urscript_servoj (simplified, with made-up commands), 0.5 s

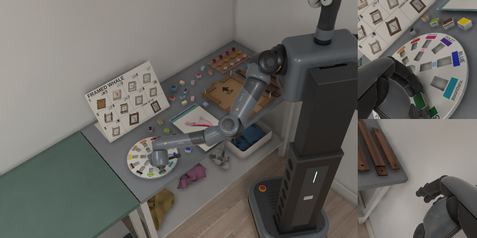R joints -43 21 -41 135 -42 -67 63, 291 -172 940, 1 1 -100, 92 -39 1, 96, tips 17 -13 122, 29 106 123, 6 107 125, -18 107 121. L joints -41 35 49 60 95 -54 -71, 16 727 832, 0 -1 -100, -94 -35 0, 34, tips 17 -23 123, 26 -73 125, 6 -73 125, -13 -42 57. Torso joints 810. Base. Camera -1047 619 2252, 69 -1 -72, -12 -99 -10
right: servoj([-0.7560, 0.3705, -0.7228, 2.3508, -0.7417, -1.1773, 1.0927])
right: rq_move(0)
right: set_thumb([0.017, -0.013, 0.122])
right: set_index([0.029, 0.106, 0.123])
right: set_middle([0.006, 0.107, 0.125])
right: set_ring([-0.018, 0.107, 0.121])
left: servoj([-0.7071, 0.6176, 0.8529, 1.0557, 1.6523, -0.9396, -1.2373])
left: rq_move(165)
left: set_thumb([0.017, -0.023, 0.123])
left: set_index([0.026, -0.073, 0.125])
left: set_middle([0.006, -0.073, 0.125])
left: set_ring([-0.013, -0.042, 0.057])
set_torso([0.810])
set_base([0.000, 0.000, 0.0000])

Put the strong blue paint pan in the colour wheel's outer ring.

left: servoj([-0.7529, 0.6041, 0.8579, 1.1402, 1.6418, -0.9343, -1.1722])
left: rq_move(148)
left: set_thumb([0.017, -0.018, 0.123])
left: set_index([0.026, -0.076, 0.125])
left: set_middle([0.006, -0.075, 0.125])
left: set_ring([-0.013, -0.040, 0.066])
set_base([0.000, 0.000, -0.0001])
